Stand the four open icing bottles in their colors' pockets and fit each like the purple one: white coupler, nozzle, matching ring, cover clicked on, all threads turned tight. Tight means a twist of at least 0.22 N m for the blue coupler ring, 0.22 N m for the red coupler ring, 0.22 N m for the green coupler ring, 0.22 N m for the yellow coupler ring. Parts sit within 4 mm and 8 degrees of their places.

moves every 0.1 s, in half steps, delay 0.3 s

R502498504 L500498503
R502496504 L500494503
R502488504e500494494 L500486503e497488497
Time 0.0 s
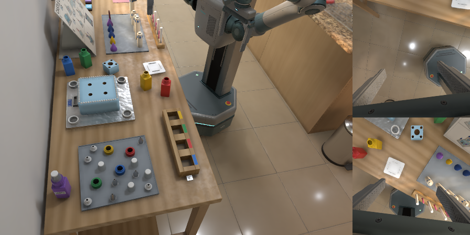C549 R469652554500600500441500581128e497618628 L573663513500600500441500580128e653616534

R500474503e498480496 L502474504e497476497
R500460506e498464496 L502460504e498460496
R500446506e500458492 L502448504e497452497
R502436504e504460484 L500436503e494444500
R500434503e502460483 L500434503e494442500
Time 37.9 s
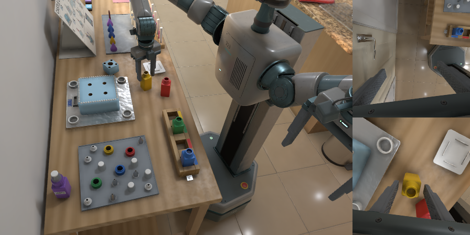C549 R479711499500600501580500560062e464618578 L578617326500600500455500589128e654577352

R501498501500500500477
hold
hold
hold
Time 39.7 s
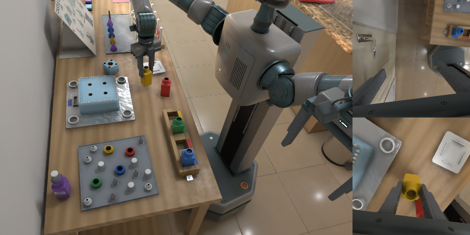C549 R479704498500600500579500561043e465618579 L578617326500600500455500589128e654577352

R547444434500452500500e484444417
R554464424500450500500e478450400
R556480418499452499500e477458392
R558492417499452499500e477466383
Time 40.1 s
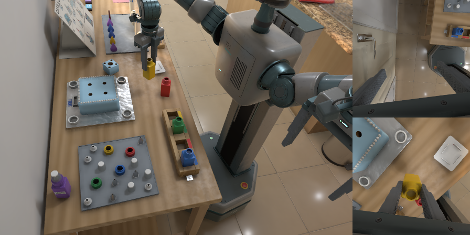C549 R484689491500600500564500577043e466607574 L578616326500600500455500589128e654577352

R558498417499452499500e480474381
R558500417499450499500e482480378
R558500417499450499500e488484377
R558500417499452499500e494488377
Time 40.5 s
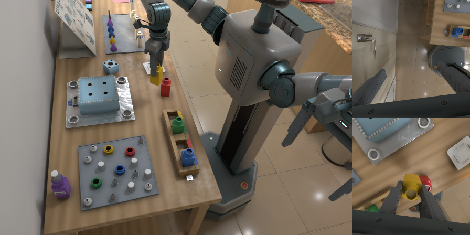C549 R494685475500600501536500593043e461598551 L578617326500600500455500589128e654577352

R558502417499452499500e498494378
R558506417497452500500e502500380
R556510418497452500500e505508379
R547518432499456501500e504514395
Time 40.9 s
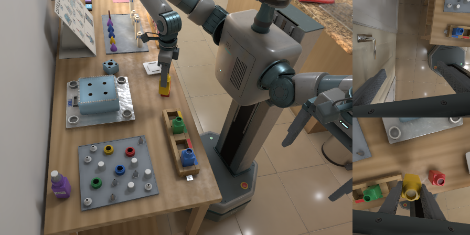C549 R503686461500600501508499600043e460595529 L578617326500600500455500589128e654577352

R538524448500462500500e501520416
R523522472499476499500e499518450
R511512488499488499500
hold
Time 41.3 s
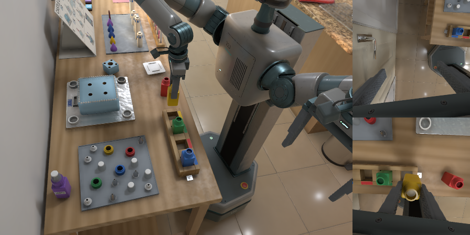C549 R511688449499600500484500599043e460596514 L578617326500600500455500589128e654577352

hold
hold
hold
R500520503500500500506
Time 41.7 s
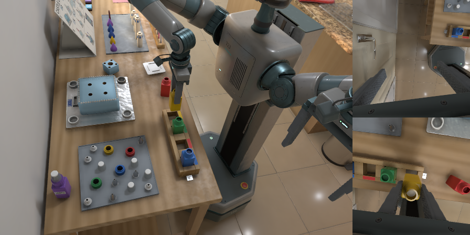C549 R513691446500600500476500597043e460598508 L578617326500600500455500589128e654577352

R499542504
R499562504
R500564503
R500556503
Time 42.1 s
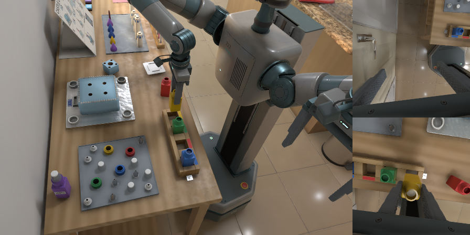C549 R513692446500600500476500597043e460598508 L578617326500600500455500589128e654577352

R501546501e494528480
R500540503
R502536504
R502534504
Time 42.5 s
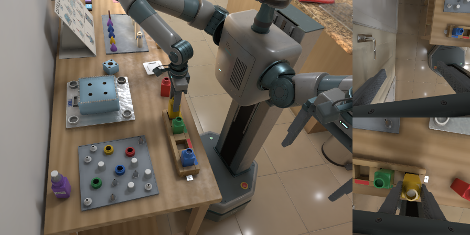C549 R512703446500600500476500597043e458605504 L578617326500600500455500589128e654577352

R501530501
R503520503
hold
hold
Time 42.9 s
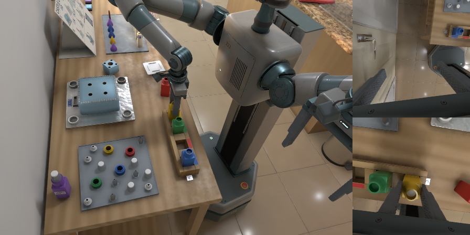C549 R513710446500600500476500597043e457610502 L578617326500600500455500589128e654577352

hold
R500500503
hold
R500500503500502500513
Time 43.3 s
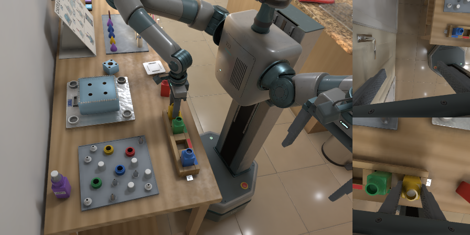C549 R513711446500600500476500597043e456611500 L578617326500600500455500589128e654577352

R500498503
hold
hold
hold
hold
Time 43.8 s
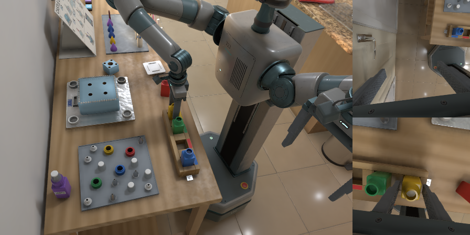C549 R513712446500600500477500597056e456612501 L578617326500600500455500589128e654577352

R500484503
R500458503
R496424507e513448533
R492394514e518430554
R480382531e515428582
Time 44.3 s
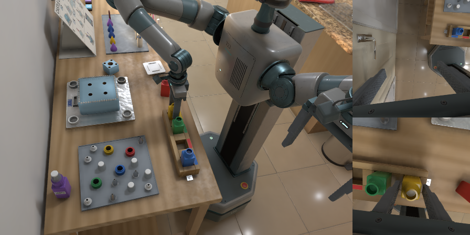C549 R513711446500600500477500597056e456611501 L578617326500600500455500589128e654577352

R467382548e510440607
R450396569e505460630
R437412583e504480646
R429430595500502500500e503500653
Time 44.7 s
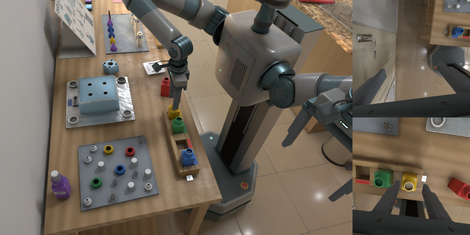C549 R511696448500600500477500597056e459601509 L578617326500600500455500589128e654577352

R423446604e508514657
R421460606e510528654
R418472609e517538649
R417480611e521548645
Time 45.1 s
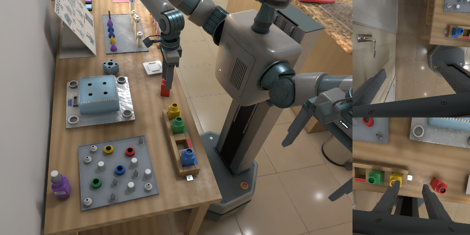C549 R500679463500600499477501597056e460597540 L578617326500600500455500589128e654577352

R415486612503502500500e527554639
R415492612e532558630
R415496612501502501500e537562622
R415500612e541562612
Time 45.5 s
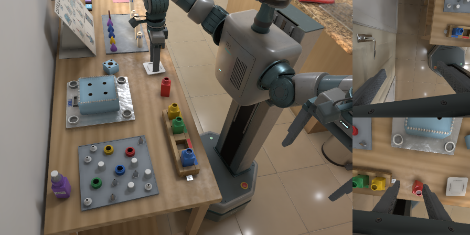C549 R488674478500600499477501597056e462602560 L578617326500600500455500589128e654577352

R413502612e544564603
R413502612503502503500e546556592
R413502612
R414502611
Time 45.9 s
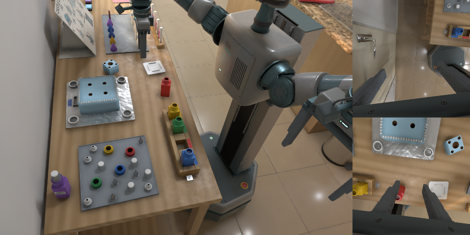C549 R473673497501600499478501598056e469612582 L578617326500600500455500589128e654577352

R414502611501502501500
R415504612
R413506612
R422508602503502503500
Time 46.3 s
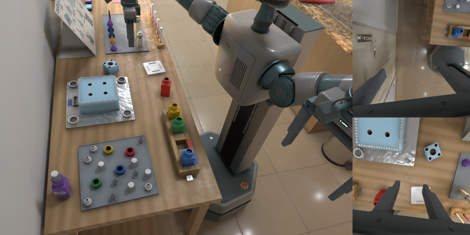C549 R459673516500600499479501598056e477622598 L578617326500600500455500589128e654577352

R435510582
R456512557
hold
R492502512
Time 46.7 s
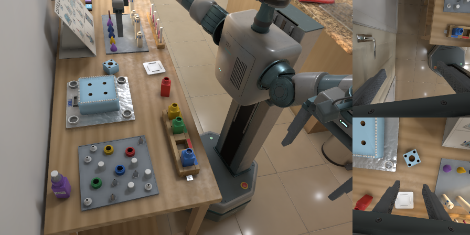C549 R444674534501600499479502598056e483630606 L578616326500600500455500589128e654577352

hold
R501498501
Re500490497
hold
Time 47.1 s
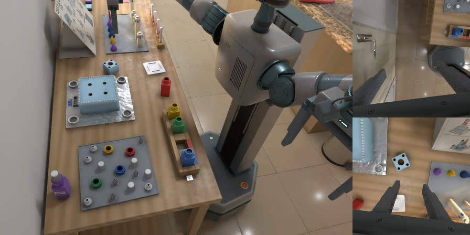C549 R439676541500600499480501598056e485633608 L578616326500600500455500589128e654577352

hold
hold
hold
hold
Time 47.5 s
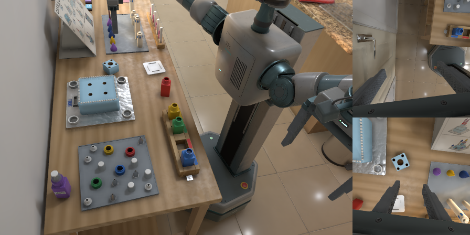C549 R439676541500600500480500598056e485632608 L578617326500600500455500589128e654577352

hold
R501498499
R503498497
hold
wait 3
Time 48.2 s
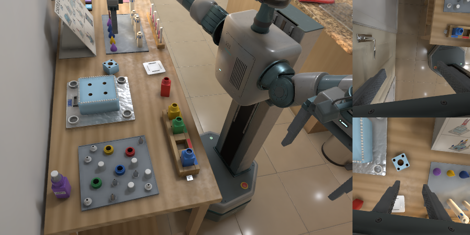C549 R439676541500600500480500598056e485632608 L578616326500600500455500589128e654577352

hold
L503502503500498500500
L503506503503496500500
L503510506504494501500
L503514506507492501500e502514486
L503518508507490501500e504518481
L503522511508486500500e503522479
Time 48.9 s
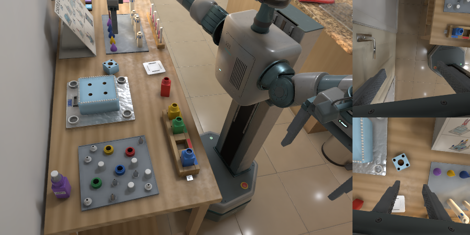C549 R439676541500600500480500598056e485632608 L578617326500600500454500589128e654577352

L503528514511484500500e503524479
L504532517514482499500e503528479
L504534517514480499500e505532477
L504536520517478499500e505538474
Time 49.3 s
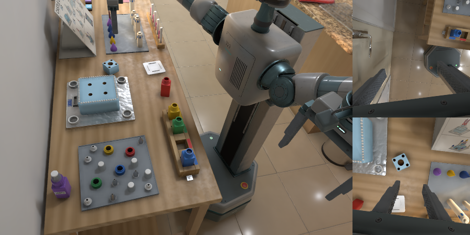C549 R439676541500600500480500598056e485631608 L578620327500600505449496586128e655580350

L504540522518478498500e505540472
L504544528521476495500e504546469
L504546531522474493500e503548467
L503546535524472492500e503554465
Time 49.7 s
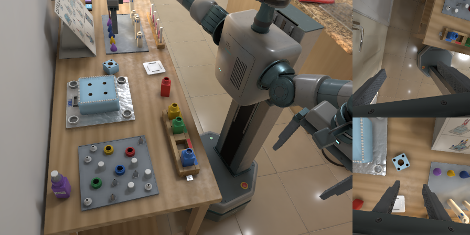C549 R439676541500600500480500598056e485631608 L578626330499599513439489579128e656586346

L501548537524470492500e503558465
L503548541526470489500e501562463
L503550544526470486500e499566463
L505548548528470485500e496568463
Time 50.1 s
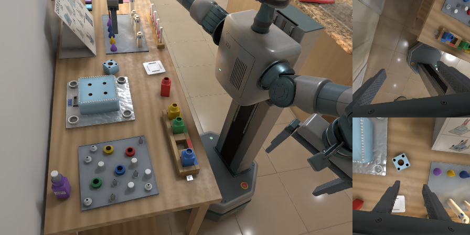C549 R439676541500600500480500598056e485632608 L579634335500597525428482567128e657594340

L504548552528468482500e496574463
L504546555529468478500e493578463
L505546559529470475500e487582464
L505544562529472472500e486584465
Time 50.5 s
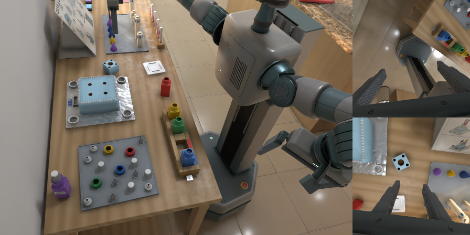C549 R439676541500600500480500598056e485631608 L579642342501592539416479550128e658605334

L507540566528472469500e485590467
L508538568528474466500e480590468
L510536569528474463500e479592473
L513532569527476459500e475596474
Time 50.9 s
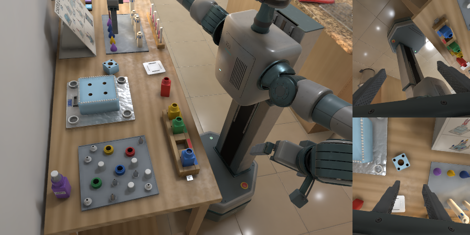C549 R439676541500600500480500598056e485632608 L579650352504584554406485530128e656619328

L513526569524478457500e471596479
L514518562521478454500e469590480
L506512552519476453500e470586483
L488516543518478462500e460594485
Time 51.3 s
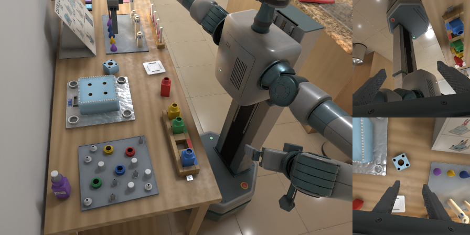C549 R439676541500600500480500598056e485631608 L580657363511572568401502514128e653634324

L460528534518486484500e446608485
L436538531517496505500e426616486
L418540533516504521500e410612488
L407536539515508525500e396604491
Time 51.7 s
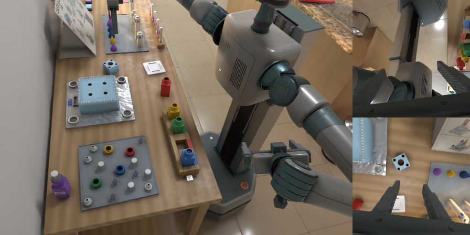C549 R439676541500600500480500598056e485631608 L581660372519560578404527502128e648649321

L401528548514512526500e381590493
L398518558512516528500e367576497
L394508565510520531500e358560500
L393498572510522534500e350544506
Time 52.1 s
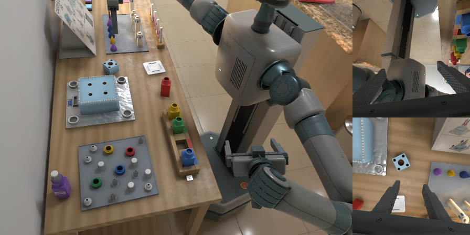C549 R439676541500600500480500598056e485631608 L568666378516552584402521505128e634668318

L391488579509526538500e343528511
L395482588509528538500e341514516
L398476596506530538500e338498522
L405472603501530537500e337482529
